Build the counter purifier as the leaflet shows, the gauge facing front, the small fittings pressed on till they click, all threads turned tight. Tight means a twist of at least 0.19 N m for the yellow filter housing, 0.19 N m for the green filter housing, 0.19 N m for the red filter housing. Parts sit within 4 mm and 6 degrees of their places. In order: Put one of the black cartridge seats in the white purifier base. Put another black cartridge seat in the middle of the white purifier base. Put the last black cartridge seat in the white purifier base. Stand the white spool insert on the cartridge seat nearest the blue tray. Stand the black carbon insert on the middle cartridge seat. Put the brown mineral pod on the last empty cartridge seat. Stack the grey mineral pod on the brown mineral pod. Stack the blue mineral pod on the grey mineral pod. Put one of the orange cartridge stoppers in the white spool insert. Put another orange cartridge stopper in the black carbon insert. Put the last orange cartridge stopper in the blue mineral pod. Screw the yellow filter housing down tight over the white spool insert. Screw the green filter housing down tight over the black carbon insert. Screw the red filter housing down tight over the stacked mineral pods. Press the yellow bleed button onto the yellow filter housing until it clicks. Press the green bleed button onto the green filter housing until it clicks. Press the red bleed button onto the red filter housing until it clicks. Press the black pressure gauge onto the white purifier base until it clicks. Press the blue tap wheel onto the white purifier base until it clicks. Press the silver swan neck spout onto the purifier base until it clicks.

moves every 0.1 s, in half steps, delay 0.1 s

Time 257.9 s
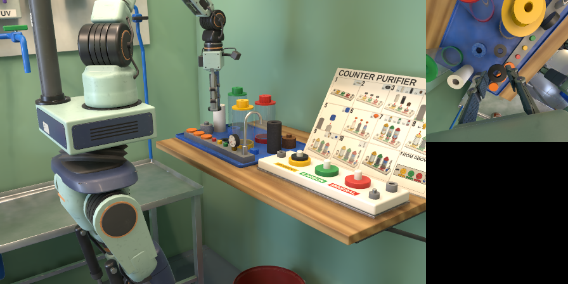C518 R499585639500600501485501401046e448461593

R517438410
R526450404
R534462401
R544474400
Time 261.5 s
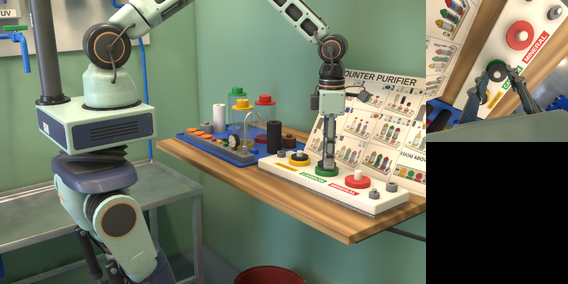C518 R572603533500600500484500401046e507479555

hold
hold
R500500500500500500513
hold
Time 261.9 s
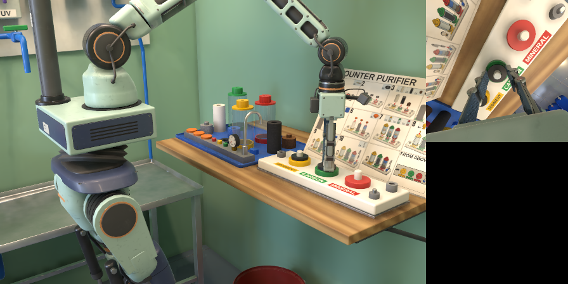C518 R572604533500600500484500401046e507480555

hold
hold
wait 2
R500492502
R498476502
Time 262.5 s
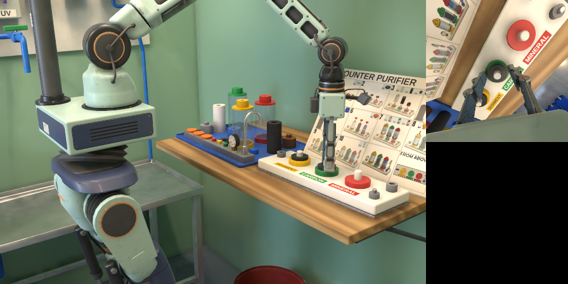C518 R572604533500600500484500401059e507480555

R493454511500498500500
R484432523500496500500
R473424540500496498500
R462426557500494498500
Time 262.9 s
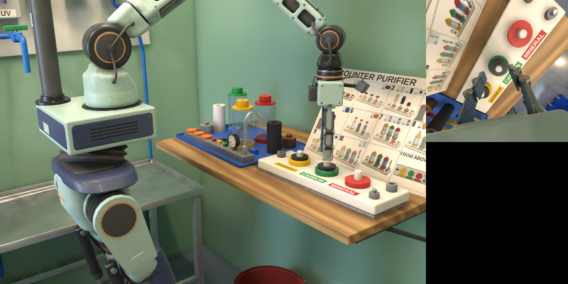C518 R570595535501600500486500401059e502474556

R455432570500492498500e433446536
R450440576500492498500
R448448580498492498503
R446456581498492500500
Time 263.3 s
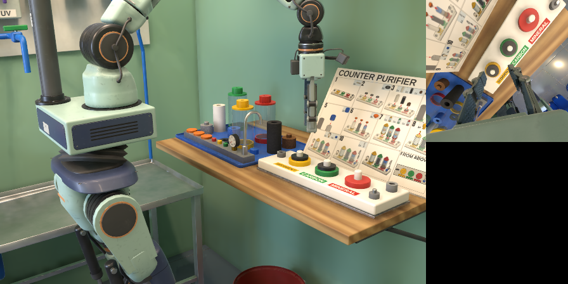C518 R561580550503600500491501400059e488461563

R444462583500492500500
R443466585500492498500
R443468587500490498500
R443472589500490498500
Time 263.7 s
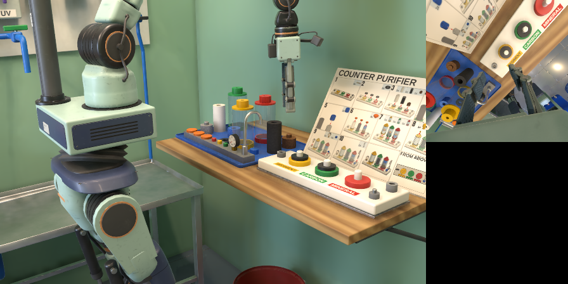C518 R549572567505600500497500400062e473453567

R445476587502490498500
R443480587502490500500
R441484589500490500500
R441488591500492498500
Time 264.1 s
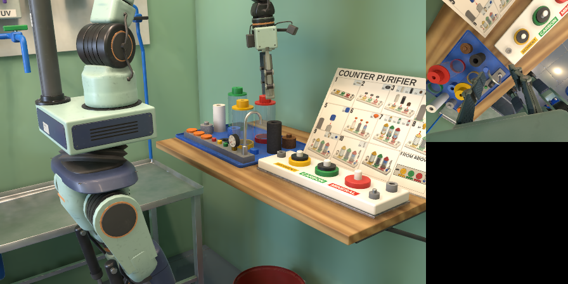C518 R536566586507600501504500400062e461448568

R443490589502492498500
R441494591502490498500
R441502591500490498500e466504525
R439510591500490498500e468508531
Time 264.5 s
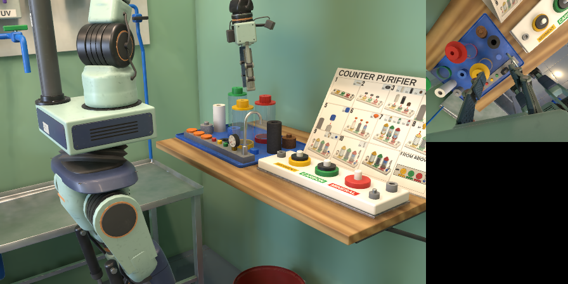C518 R523564605509600501511500401062e453447570

R443522585502490498500e475512534
R446536581502492498500e481518540
R452556572502492498500
R463576559502494498500
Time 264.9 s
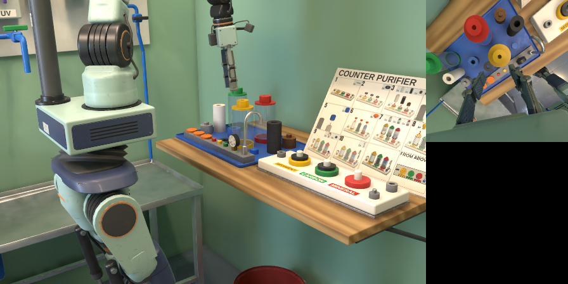C518 R511569624511599502518500402062e447450578

R475592538502496498500
R486602521
R493602509
R498600502
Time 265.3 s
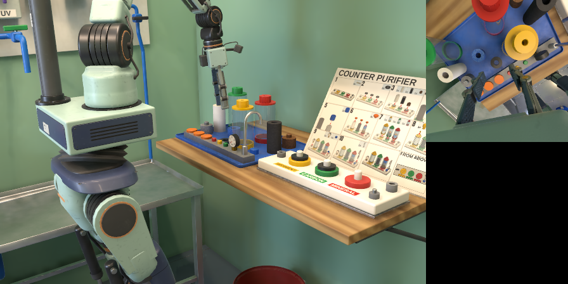C518 R504587634512599502521499402062e448459590

R500582500
R500558500502498500500
R500530500
hold
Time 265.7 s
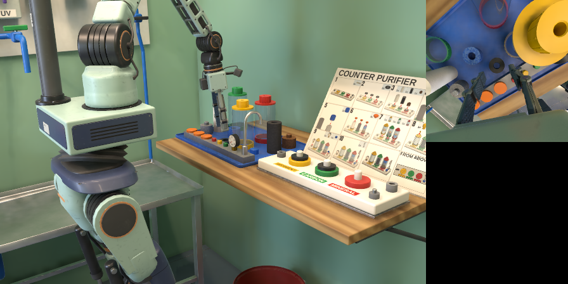C518 R504605634512599502521500402062e453468598

hold
hold
hold
R504512500
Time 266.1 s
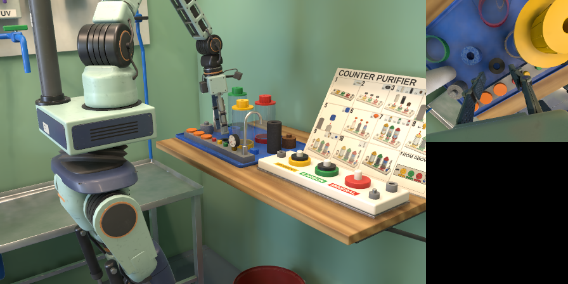C518 R504607634512599503522500402062e454468599

R506522500
R506532500
R504534500
R502530500
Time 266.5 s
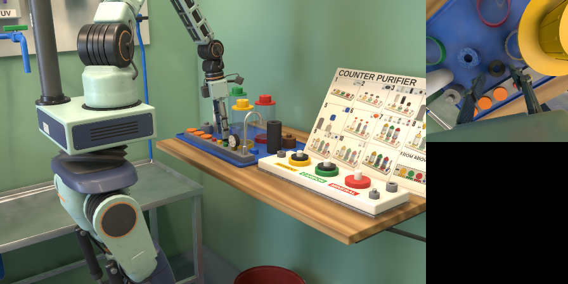C518 R505612634512599503522500402062e456471600

R502520502
R500510500
hold
hold
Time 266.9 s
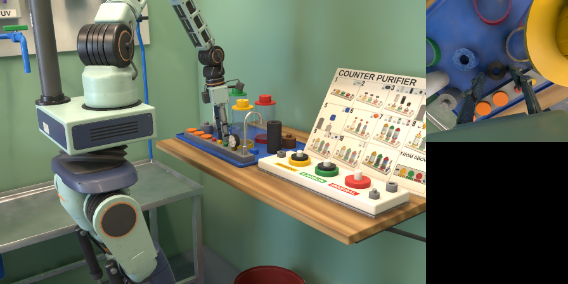C518 R505616634512599503522500402062e458474602

R500500500500500500460
R500500500500500500460
R500500500500500500460
R500498502500500500460
R500500500500500500490
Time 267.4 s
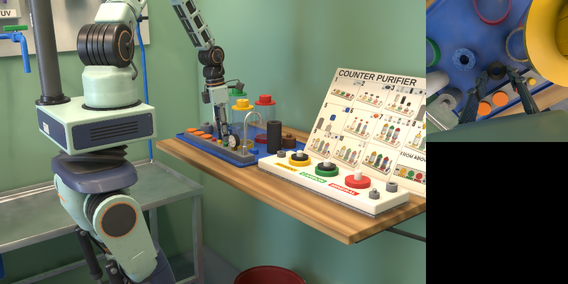C518 R505616634512599503522500402046e458474602

R500500500500500500490
R500500500500500500490
hold
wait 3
R498482500
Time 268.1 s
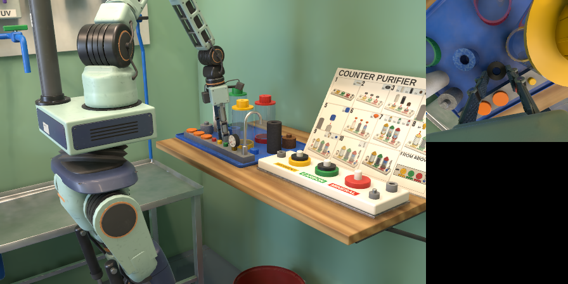C518 R505616634512599503522500402046e458474602

R496458498
R494428498
R496406498
R500394498
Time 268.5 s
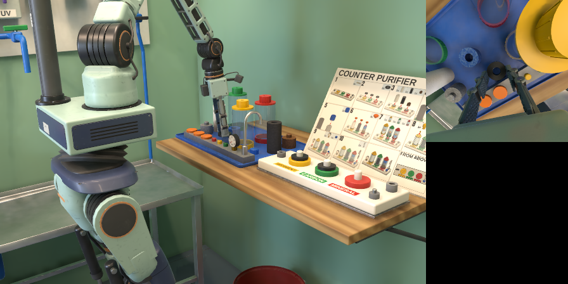C518 R505607634512599503522501402046e455468598

R504390496
R509392487
R516396477e478456448
R532414451
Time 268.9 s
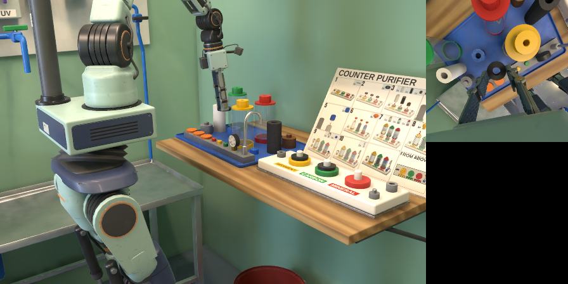C518 R505583633512599503522501402046e448456587

R545440432
R555464415
R561482409
R563494405
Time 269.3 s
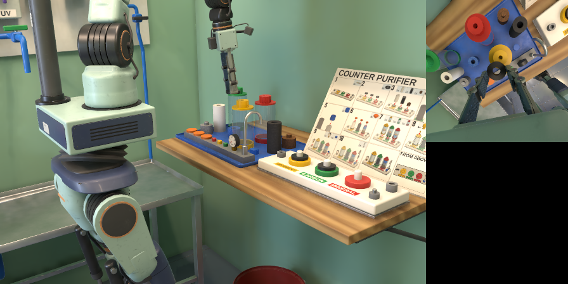C518 R514569620512599503522501402046e448449575

R563500405498502500500
R559506407
R559510407
R561512405
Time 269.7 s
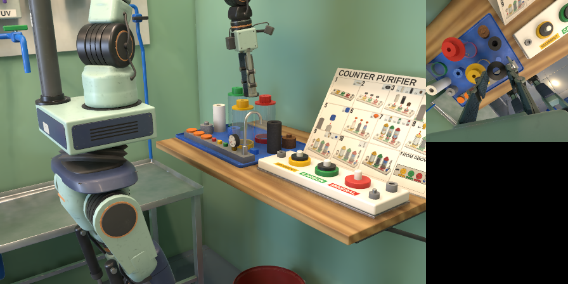C518 R527569599512599503521500402046e455447568

R559514407500500500500
R559516409e543512490
R559516409
R559518409
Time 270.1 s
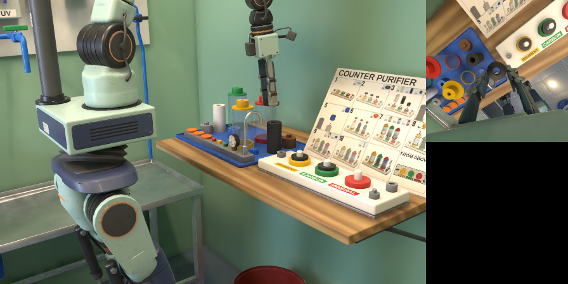C518 R540572579511599503521501402046e465448565

R559520409
R561520409
R561522407
R559524405
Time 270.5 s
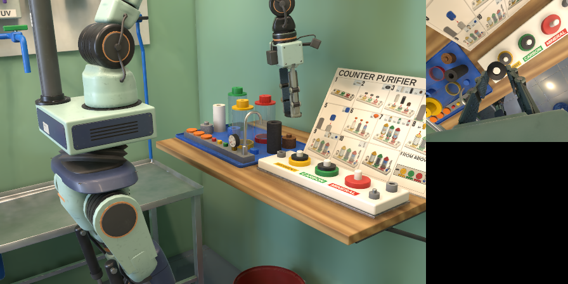C518 R553576559512599503521500402046e477453560

R559524407
R559526409
R559528409e560542467
R559532407500500500500
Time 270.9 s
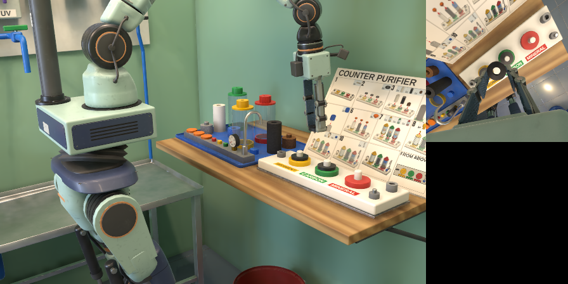C518 R566581539512599503521500402046e490460553

R557532411
R555538415
R548540426
R532538449
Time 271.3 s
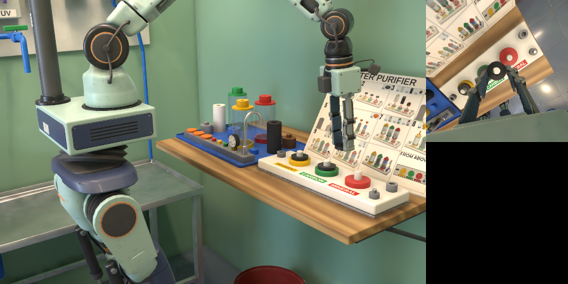C518 R579588519511599503521501402046e503471543

R518530470
R507516489
hold
hold
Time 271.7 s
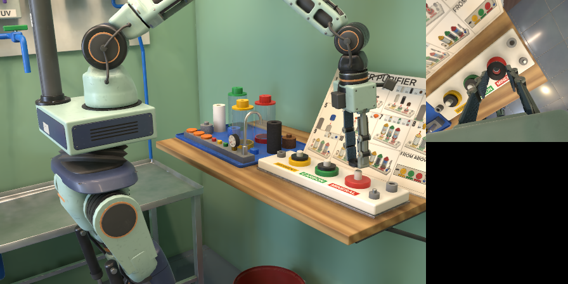C518 R584595512512599503521500402046e508478538

hold
R500510502
R500522502
R500526502
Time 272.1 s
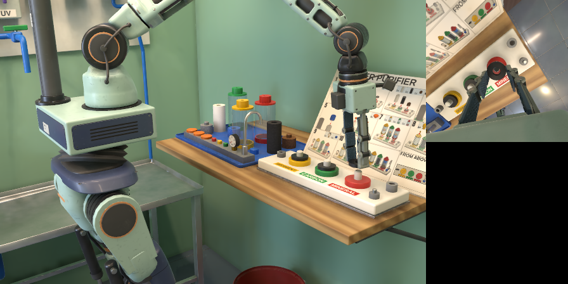C518 R584596512512599503521500402046e509478538

R500522500
R500520500
R500520500
R500520500
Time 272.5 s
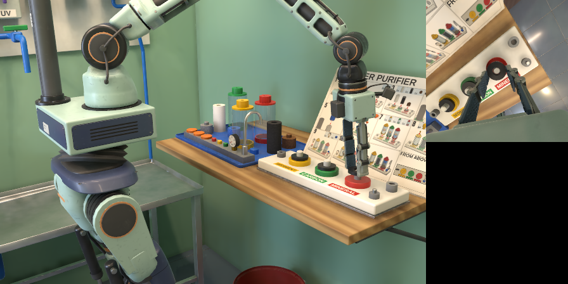C518 R584601512512599503521500402046e510480538

R500516500
R500510500
hold
hold
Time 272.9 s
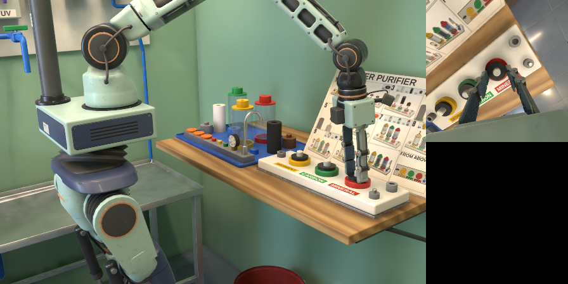C518 R584604512512599503521500402046e511482537

R500500500500500500513
hold
hold
hold
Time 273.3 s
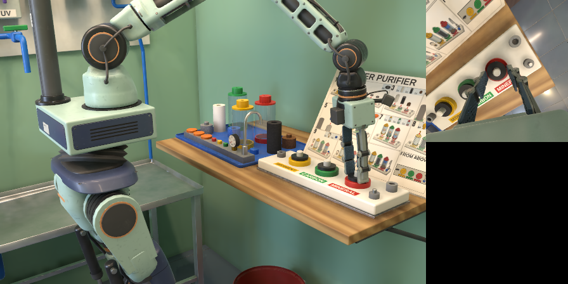C518 R584604512512599503521500402057e511482537

R500498500
R498484502
R496466506
R488444525500498500500
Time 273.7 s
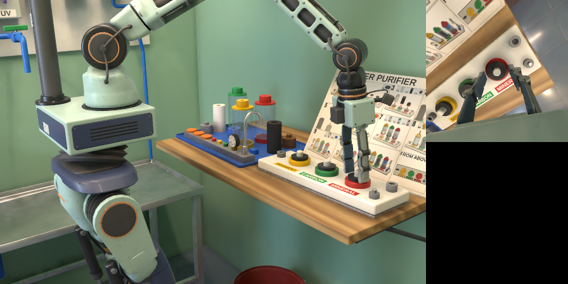C518 R584603512512599503521500402059e511481538

R478430546
R467430567498496502500e454444548
R460438581498494502500e450448554
R457448590500494502500e446452550
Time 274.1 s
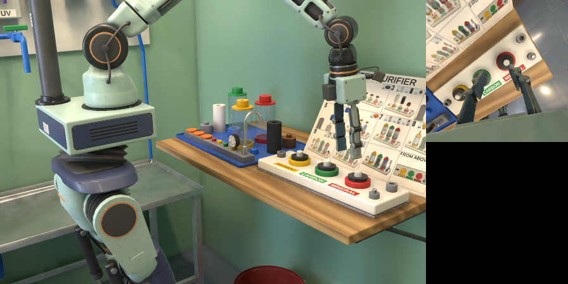C518 R579589521512599502523500403059e503471544

R455456590500494504504
R455460590498494504500
R453464594498494504500
R452468596500494504500
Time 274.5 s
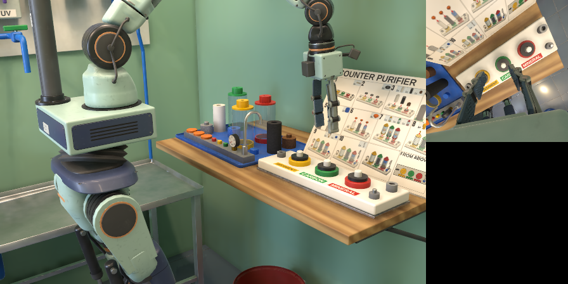C518 R569579541510599502527499404063e491461554

R452472596500494504500
R452476598500494502500
R452476598500492502500
R452478600500492504500
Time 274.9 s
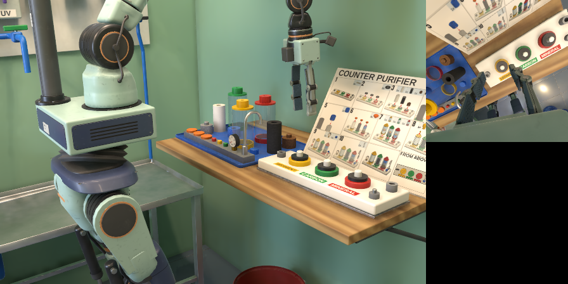C518 R559573561509600502531499405063e480455561

R450482598500494504500
R452484600500494502500
R450484600498494502500
R452486600498494502500e467500535
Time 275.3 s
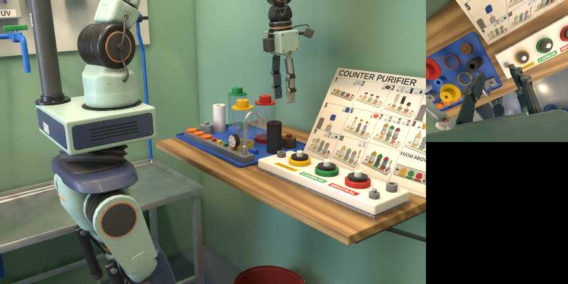C518 R548569583507600502536500407063e471452567

R452490600500492504500e471502534
R452492598500492504500
R452492598500494502500
R450496598500494502500
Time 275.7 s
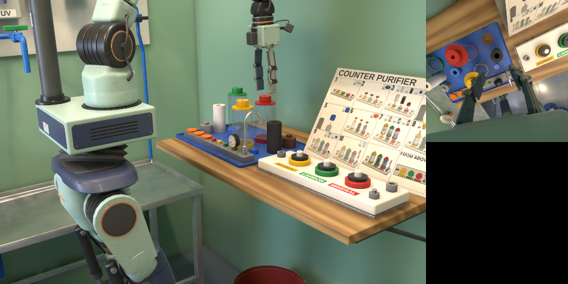C518 R537566605505600502541499409063e464453574

R448498602500494502500
R450500600500494502500
R452502598500492502500
R450506600500492502500
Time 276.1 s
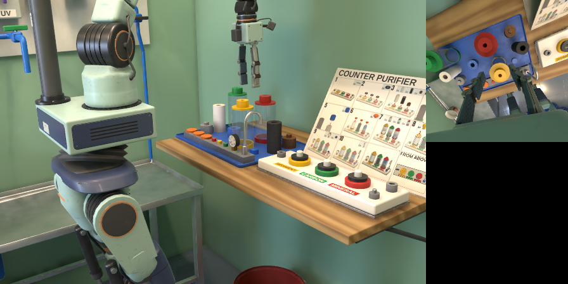C518 R526565626504600501545499411063e460455581

R452510598500494502500
R452514598500494502500
R452518600500494502500
R452526596500494502500e488548553
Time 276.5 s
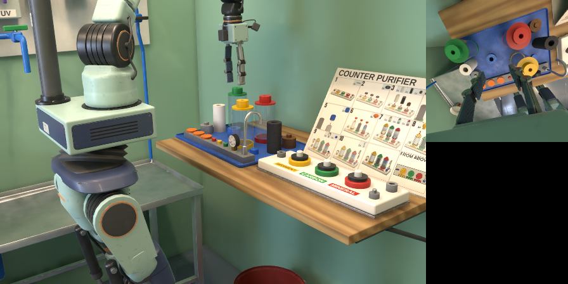C518 R516567648502600500550499413063e458462591

R453536592500494502500
R460550581500494502500
R469558567
R479554542502498500500
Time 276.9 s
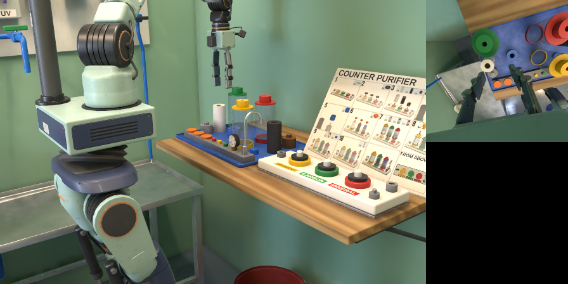C518 R506575667500600499553499415063e456474603

R489540519502498500500
R498520504
hold
hold
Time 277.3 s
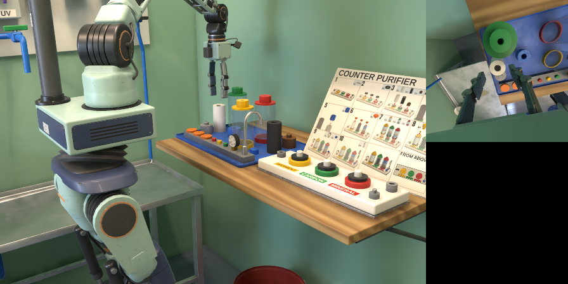C518 R503584673500600499554499416063e457480607

hold
R500518498
R498538496
R498556496
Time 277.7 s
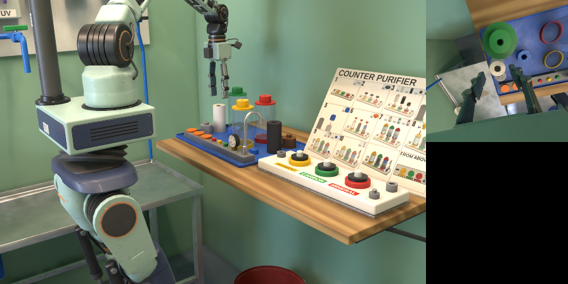C518 R503585673500600500554500416063e457480607

R500558498
R500550498
R500532500
R500516500
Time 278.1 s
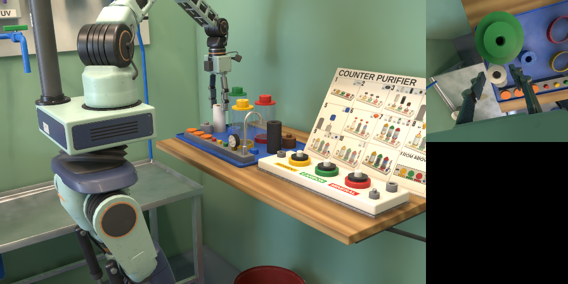C518 R503596673500600499554500416063e458485610

hold
hold
R500498500500500500460
R500500500500500500460
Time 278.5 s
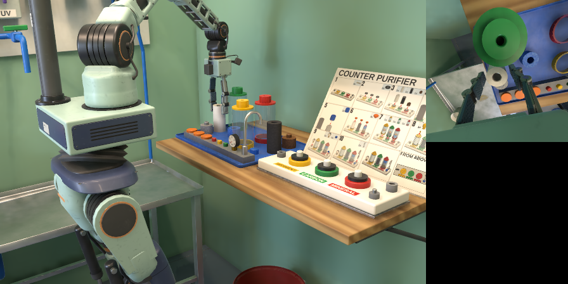C518 R503598673500600500554500416063e458486610

R500500500500500500460
R500500500500500500460
R500500500500500500490
R500500500500500500490
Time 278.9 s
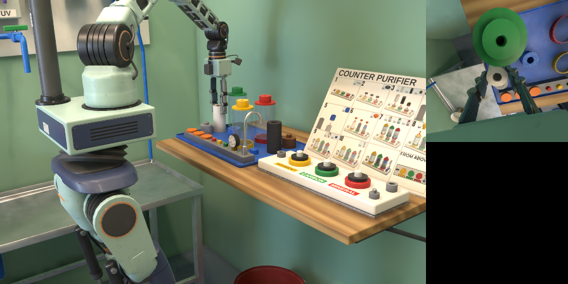C518 R503598673500600500554500416046e458486610

R500500500500500500490
hold
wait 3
R500482500
R500460500
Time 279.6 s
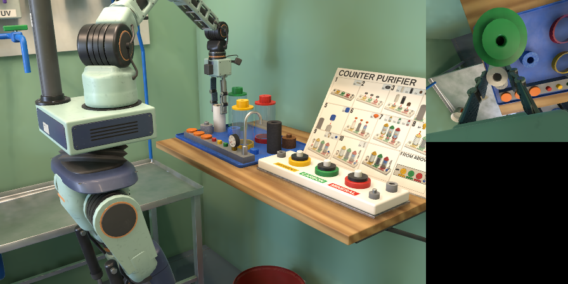C518 R503598673500600500554500416045e458486610

R500430494
R501410488
R504402474
R507404457e485438459
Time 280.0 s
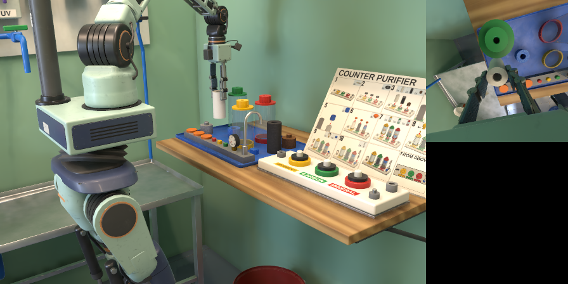C518 R503582671500600500554500416045e457479606

R509410441e484436451
R512418431e488436445
R520430420e493442440
R523440414e495446440
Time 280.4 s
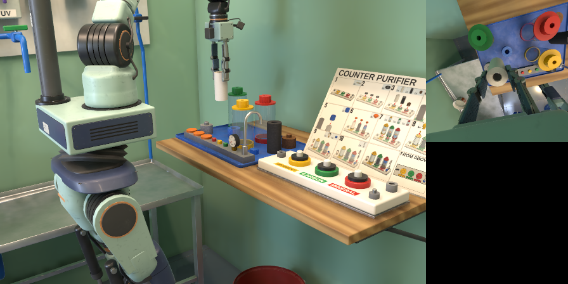C518 R505564657501600500554500416045e454464595

R529452407e497452440
R535458405e499458442
R538468405
R540474404
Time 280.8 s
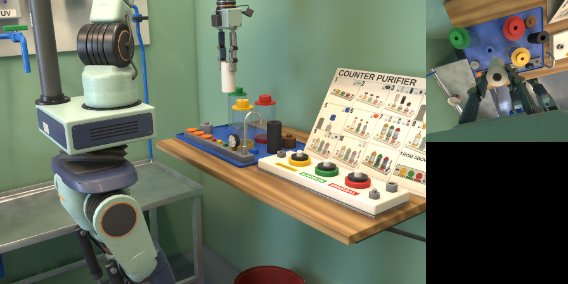C518 R512554638500600501555500416045e453453582

R544480404
R547484406
R549490406
R552496403500500502500
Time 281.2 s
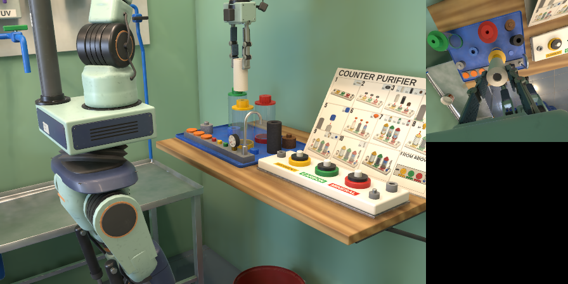C518 R522550617500600500555500416045e454448571

R553500407
R555504407
R555510407
R555514409e525506492
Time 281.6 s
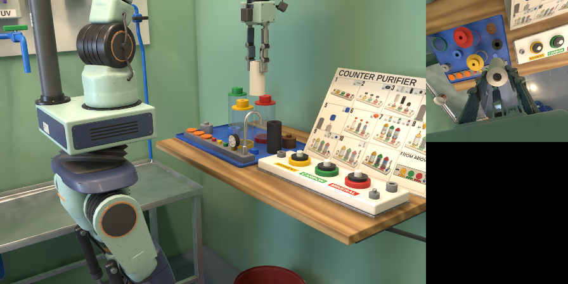C518 R533550596499600501555501416045e459446564

R555520409
R553526411
R551532410
R549538414
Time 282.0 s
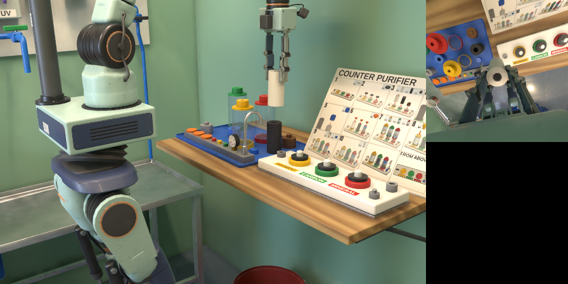C518 R545555577499600501555501416045e466448562

R547548414
R542558420
R531566435
R522572450
